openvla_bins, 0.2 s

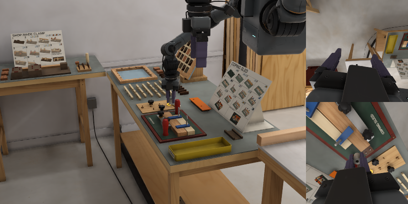R 99 -9 2131, 2 93 37, -96 -8 25, 19. L 131 -126 1109, 2 93 36, -4 -36 93, 94. Base. Camera 883, -2 -93 -36

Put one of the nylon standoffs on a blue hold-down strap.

139 131 98 128 151 137 0 128 128 128 128 128 128 255 128 128 128
